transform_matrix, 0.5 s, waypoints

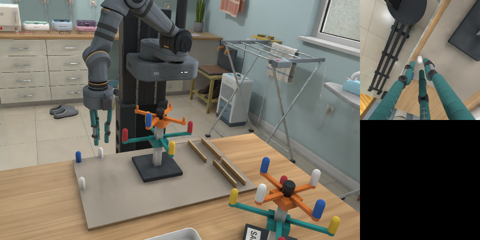R 341 -300 910, 0 1 -100, 29 96 1, 30. Base. Camera 1320 -473 1467, -81 40 -43, 41 91 9
matrix: -0.958 0.288 -0.001 0.341 0.288 0.958 0.011 -0.300 0.004 0.010 -1.000 0.910; gripper: 0.030
base: 0.000 0.000 0.000

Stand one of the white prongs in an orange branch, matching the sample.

matrix: -0.958 0.287 0.005 0.342 0.287 0.958 -0.004 -0.301 -0.006 -0.002 -1.000 0.859
